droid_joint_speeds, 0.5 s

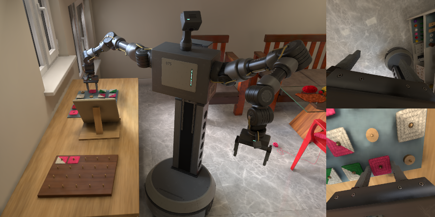R joints 78 117 -121 69 -52 19 15, -13 -807 31, 0 0 -100, 54 -84 0, 55. L joints -33 131 16 110 -56 23 135, 447 481 229, 0 0 -100, 0 -100 0, 110. Torso joints 717. Base. Camera 1340 531 947, -76 -40 -51, -47 88 1

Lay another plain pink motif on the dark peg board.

[-0.16, 0.06, 0.27, 0.14, -0.12, -0.04, 0.05, 0.64, 0.00, 0.00, 0.00, 0.00, 0.00, 0.00, 0.00, 0.00, 0.000, 0.000, 0.000, 0.000]
